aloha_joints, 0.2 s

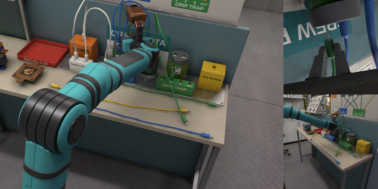R joints -2 18 93 97 44 -109, 967 188 182, 68 72 -17, -73 69 0, 14. Camera -41 -331 860, 69 29 -67, 45 -89 7
[-0.037, 0.307, 1.617, 1.691, 0.770, -1.907, 0.13]

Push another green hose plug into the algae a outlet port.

[-0.040, 0.309, 1.604, 1.618, 0.754, -1.844, 0.00]
